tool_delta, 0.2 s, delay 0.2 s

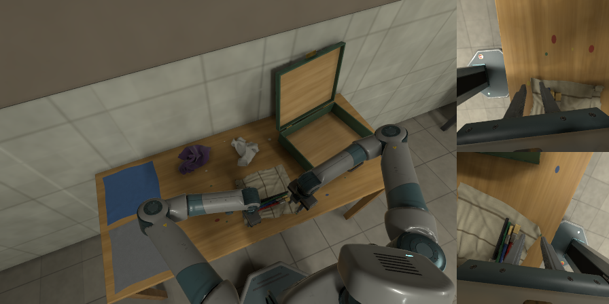R 274 1109 402, -1 100 1, 55 1 -83, 42. L 45 1102 334, 0 100 -1, -43 0 90, 35. Base. Camera 1168, -3 84 54, 100 4 0

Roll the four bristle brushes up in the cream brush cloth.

R512517499499500495496 L502495505500500509500 B500500500
